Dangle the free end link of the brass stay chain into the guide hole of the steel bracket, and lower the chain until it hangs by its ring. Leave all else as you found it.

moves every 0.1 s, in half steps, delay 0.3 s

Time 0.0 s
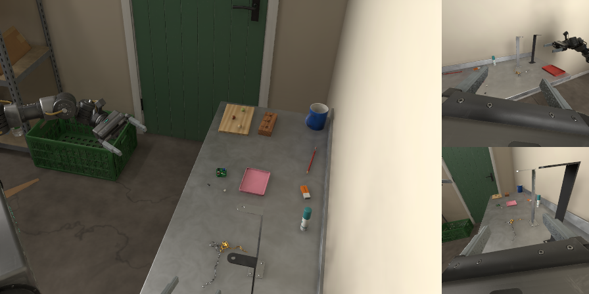C540 R490749412540512591591488461110e435776304 L432731535580511441441526424110e317716541

hold
L509504491501498503500
L523512478500496504500
L541524460500496509500
L558534444502494514500
L569538436503490517500
L570540433502490519500
L570540433502490519500
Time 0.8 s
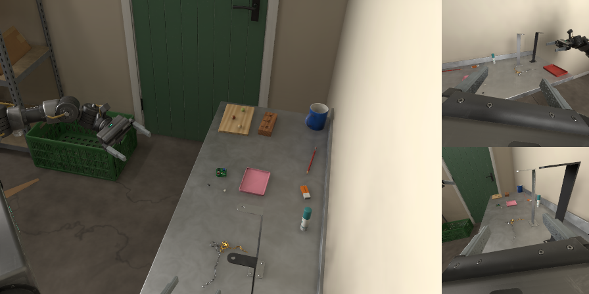C540 R490749412540512591591488461110e435776304 L439736529581515444442522422110e322720541

L570542433503490517500
L571542435503490517500
L572544434503490517460
L571544435502490519460
L571544435502490519460
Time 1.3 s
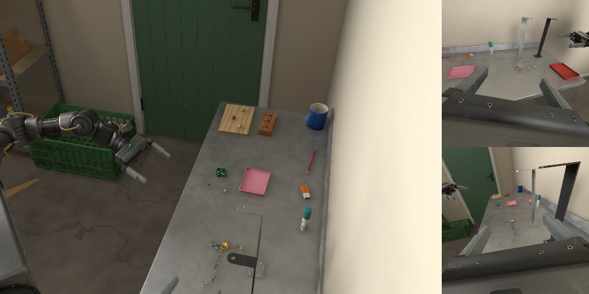C540 R490749412540512591591488461110e435776304 L455745514582527450445516418110e333728541

L572544438503490517460
L571546440503490517460
L571548440501488516469
L570548442501490516500
L572552442502490519500
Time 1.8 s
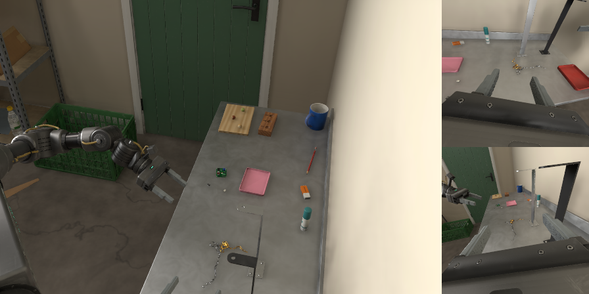C540 R490749412540512591591488461110e435776304 L476757496581541458451508413052e359738535

L572550447502490519500
L567550451503490517500
L558544462503492513500
L545538474502494510500
L533528483501494507500
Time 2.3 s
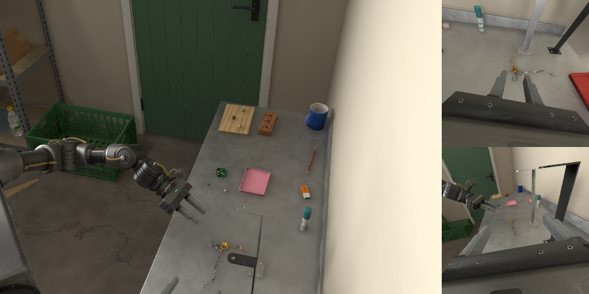C540 R490749412540512591591488461110e435776304 L492769484577552464457502410035e377742528

L521518490502496505500
L507508495501498503500
hold
hold
hold
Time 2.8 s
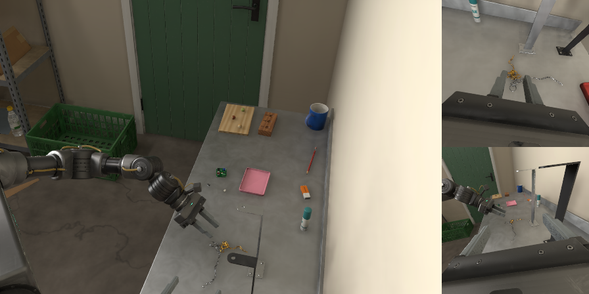C540 R490749412540512591591488461110e435776304 L501776479575558468461500408035e390743520

hold
L508502497500494500493
L514508494500484500500
L522514489500474500500
L525520486500468500500
L527524487500464500500
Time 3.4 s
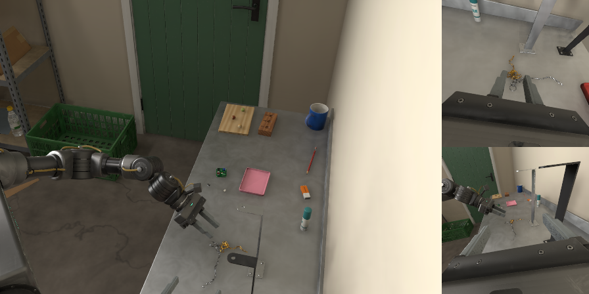C540 R490749412540512591591488461110e435776304 L501776479575558469462500407035e390743519

L524528488500464500500
L520526492500468500500
L512522495500474500500
L508522497500484500500
L506522496
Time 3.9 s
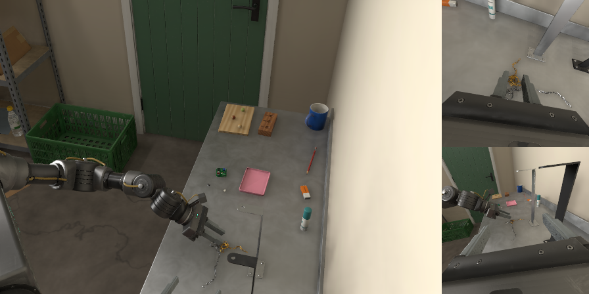C540 R490749412540512591591488461110e435776304 L508782476580559490487500401028e394750511

L504518500501498498500
L501512498
hold
hold
hold
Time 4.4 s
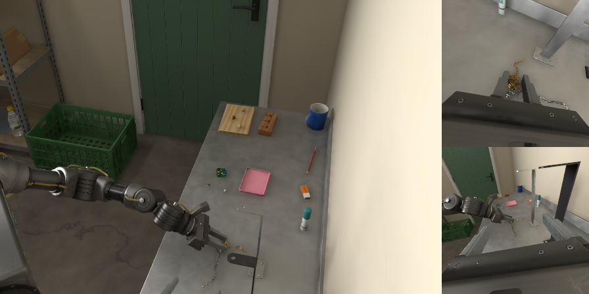C540 R490749412540512591591488461110e435776304 L510787475581558499500500400028e395753506

L500502500
L500502500500500500472
L500502500
hold
hold
hold
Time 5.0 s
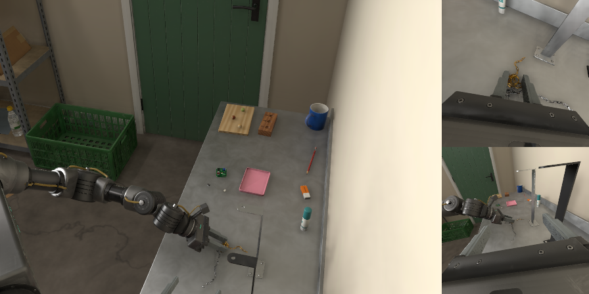C540 R490749412540512591591488461110e435776304 L510788475581558500500500400028e395754506

hold
L500498500
L500488500
L500472500
L499452502e507490504
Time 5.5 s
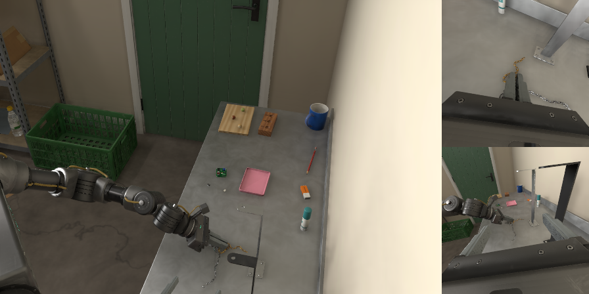C540 R490749412540512591591488461110e435776304 L510788475581558500500500400003e395754506

L499434502
L499416502502504501500
L501402503504508500500
L500394504504510500500
L500392504504508500500
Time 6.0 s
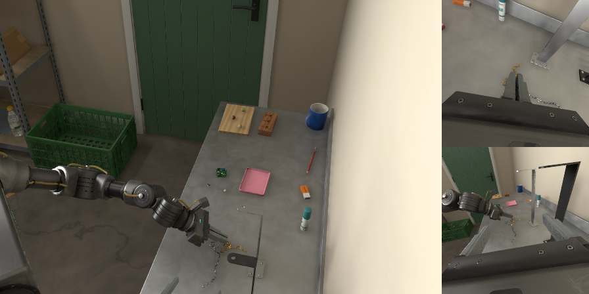C540 R490749412540512591591488461110e435776304 L510780475581558500500500400003e396752507

L498392504504508500500
L499392502504508500500e544438507
L497392501504510500500e542434506
L496392500504510500500e540422509
L494392499506508501500e535394524
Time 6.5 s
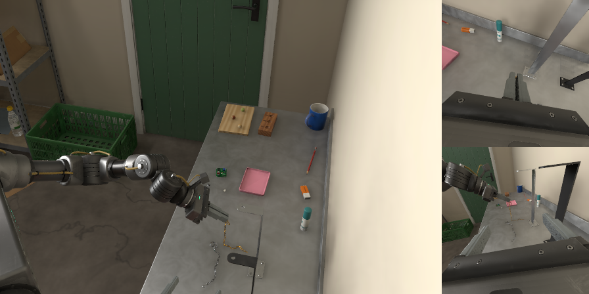C540 R490749412540512591591488461110e435776304 L510754476582558497493504400003e403740511

L491394495504508500500e526372533
L487396491504508500500e512364538
L480402486504510500500e502364532
L473408477504510500500e497372523
Re505504498 L465424471504508502500e494390517
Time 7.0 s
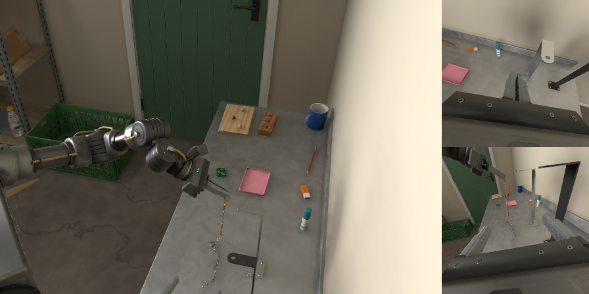C540 R490749412540512591591488461110e435776304 L508727475582557493486508401003e412718516

L465452467504508502500e494420508
L468474466e490440506
L473494470502504501500e495458502
L476498477e495470502
L480500481e498476499
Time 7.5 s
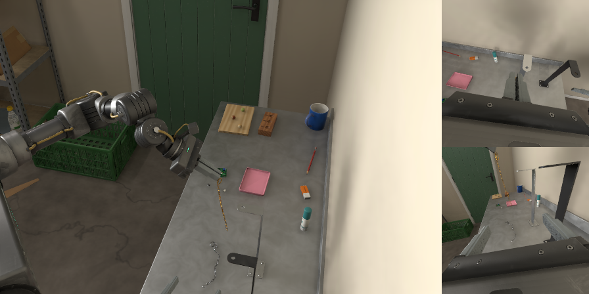C540 R490749412540512591591488461110e435776304 L502707470581558490479512403003e411689521

L486500484e498480499
L491500491e497488501
hold
hold
L500500500
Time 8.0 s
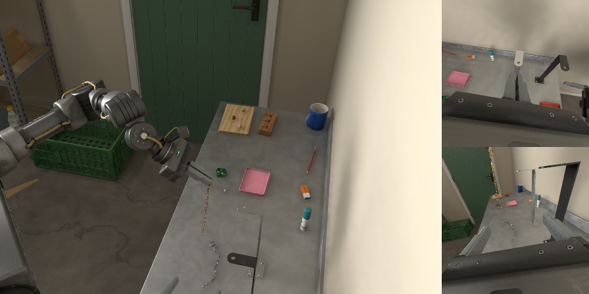C540 R490749412540512591591488461110e435776304 L496707464581558489478513403003e410682521

hold
hold
hold
hold
hold
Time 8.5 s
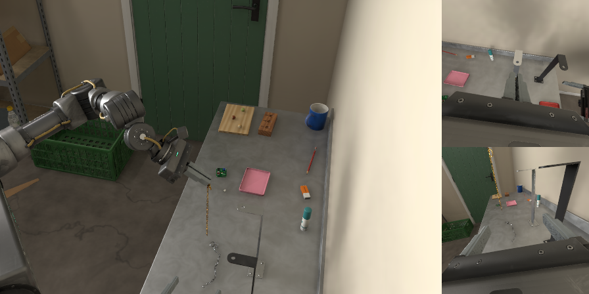C540 R490749412540512591591488461110e435776304 L496706463581558489477512403003e410681521

hold
hold
hold
hold
hold
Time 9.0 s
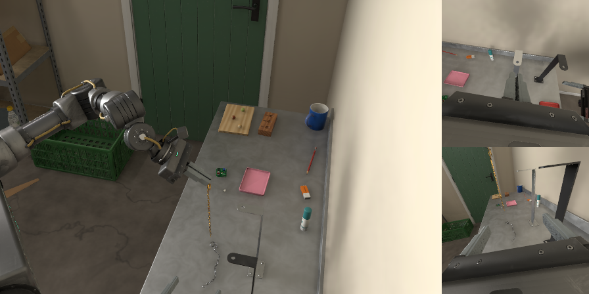C540 R490749412540512591591488461110e435776304 L496706463581558489477512403003e410681521

hold
hold
hold
hold
hold
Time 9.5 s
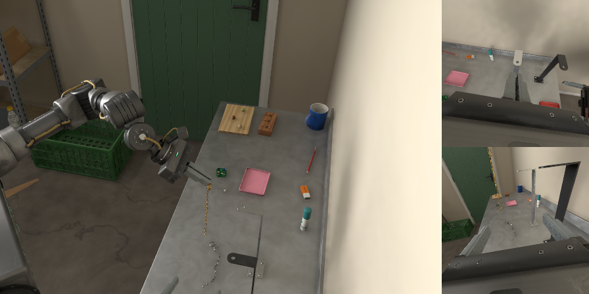C540 R490749412540512591591488461110e435776304 L496706463581558489477512403003e410681521

hold
hold
hold
hold
L500480500495502502500e491478504
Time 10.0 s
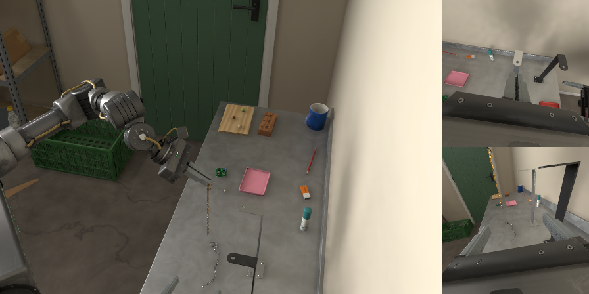C540 R490749412540512591591488461110e435776304 L496706463581558489477512403003e410681521

L500456500489506503500e483456507
L504424500483510507500e482446504
L510406498479512510500e488448496
L521394495477514511500
L530392495477514511500
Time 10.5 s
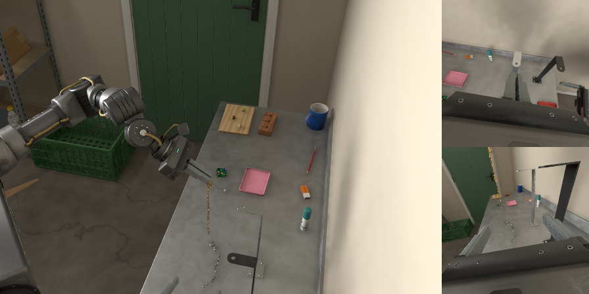C540 R490749412540512591591488461110e435776304 L496703463580559486476509403003e408677522

L538392492478514509500
L543394491478514509500
L549414487480510508500
L556438488486506506500
L556468488
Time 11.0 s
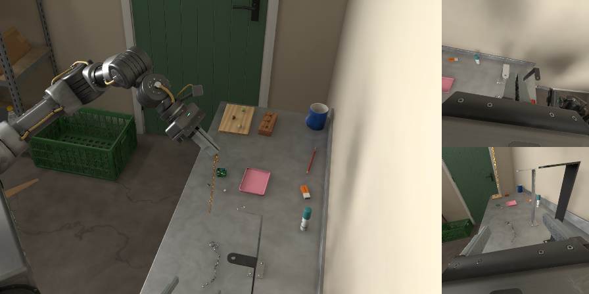C540 R490749412540512591591488461110e435776304 L502678463572561466465488407003e408664518

L550488490
L540498491500500500500
L532498494
L524500497
L517500497
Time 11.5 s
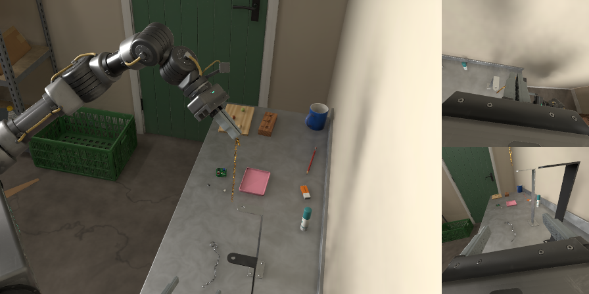C540 R490749411540512591591488461110e435776304 L514664459566560455461477411003e416652502

L510500498
hold
hold
hold
hold
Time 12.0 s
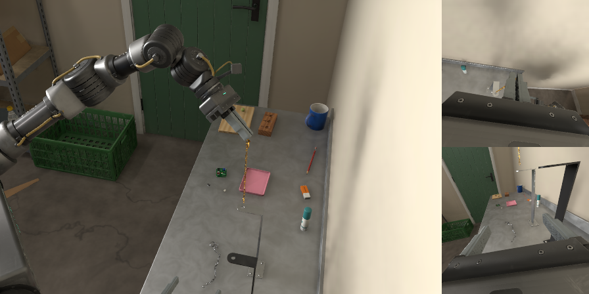C540 R490749412540512591591488461110e435776304 L520664458566560455460477411003e419650494

hold
hold
hold
hold
hold
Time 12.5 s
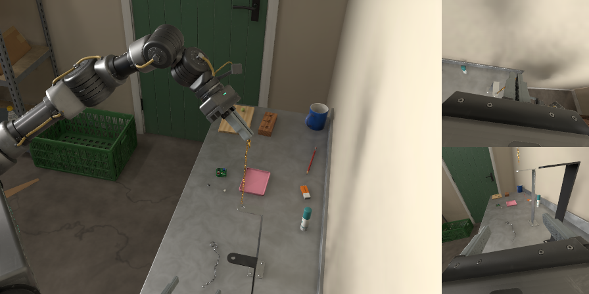C540 R490749412540512591591488461110e435776304 L520664458566560455460477411003e419650494

L498500499
L498502499
L498504499
L498506499
L498508499
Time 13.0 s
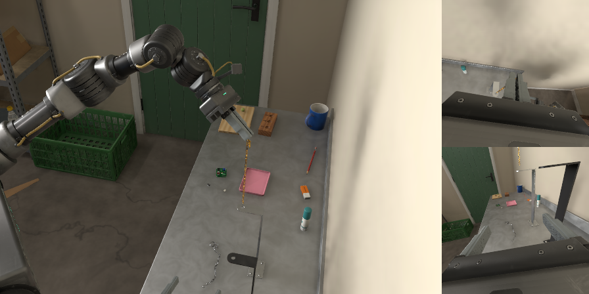C540 R490749412540512591591488461110e435776304 L520664458566560455460477411003e419650494

L497510501
L497512501
L499518502
L500524500
L500532500
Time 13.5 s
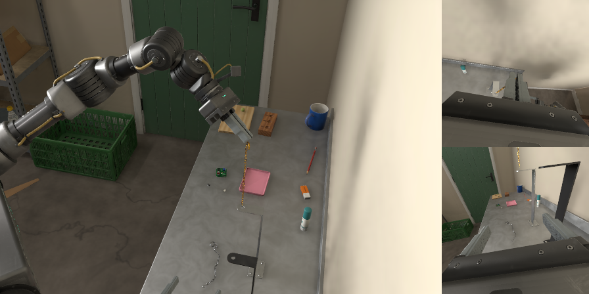C540 R490749412540512591591488461110e435776304 L520666458566560455460477411003e419652496

L500542500
L498552499501500498500
L498572499505500494500
L498590499511500492500
L498602499513500491500
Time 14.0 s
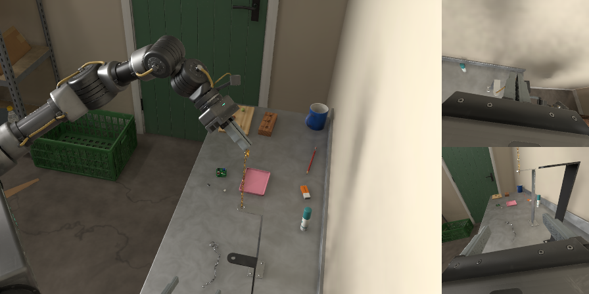C540 R490749412540512591591488461110e435776304 L520673458566560455460477411003e419657500

L498606499515500492500
L498606499516500490500
L498602499514500489500
L498588499511500492500
L496572498510500494500
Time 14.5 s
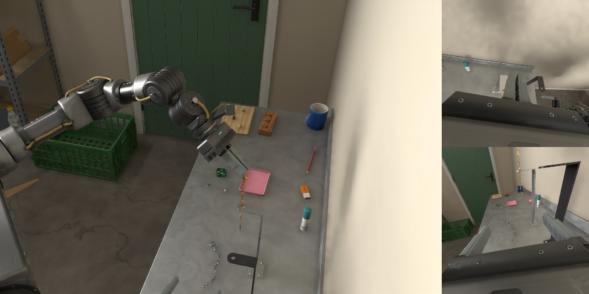C540 R490749412540512591591488461110e435776304 L519695458570560461460488409003e419674510

L498550499
L499536497504500497500
L500522500
L500512500
L500504500
